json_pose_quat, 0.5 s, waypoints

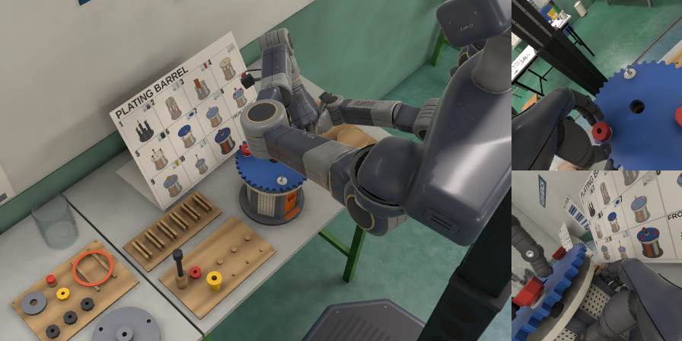R 456 -34 85, -39 91 -14, 92 39 0, 87, tips 15 -8 124, 21 94 126, 4 94 126, -13 94 122, -28 91 108. L 423 -54 183, 0 0 -100, 96 -29 0, 35, tips 15 -22 124, 24 -71 126, 6 -72 126, -10 -40 65, -22 -39 59. Base. Camera -102 819 1331, 37 -50 -78, -79 -61 2
{"right": {"position": [0.456, -0.034, 0.085], "rotation": [0.547, -0.416, -0.630, -0.361], "gripper": 0.087, "thumb": [0.015, -0.008, 0.124], "index": [0.021, 0.094, 0.126], "middle": [0.004, 0.094, 0.126], "ring": [-0.013, 0.094, 0.122], "little": [-0.028, 0.091, 0.108]}, "left": {"position": [0.423, -0.054, 0.183], "rotation": [0.001, -0.803, -0.596, -0.002], "gripper": 0.035, "thumb": [0.015, -0.022, 0.124], "index": [0.024, -0.071, 0.126], "middle": [0.006, -0.072, 0.126], "ring": [-0.010, -0.040, 0.065], "little": [-0.022, -0.039, 0.059]}, "base": [0.000, 0.000, 0.000]}

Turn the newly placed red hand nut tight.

{"right": {"position": [0.456, -0.035, 0.085], "rotation": [0.547, -0.416, -0.630, -0.360], "gripper": 0.072, "thumb": [0.016, 0.021, 0.127], "index": [0.020, 0.076, 0.126], "middle": [0.004, 0.087, 0.125], "ring": [-0.012, 0.090, 0.122], "little": [-0.028, 0.092, 0.109]}, "left": {"position": [0.422, -0.054, 0.182], "rotation": [0.002, -0.490, -0.872, -0.002], "thumb": [0.015, -0.021, 0.124], "ring": [-0.010, -0.040, 0.066], "little": [-0.021, -0.039, 0.059]}}
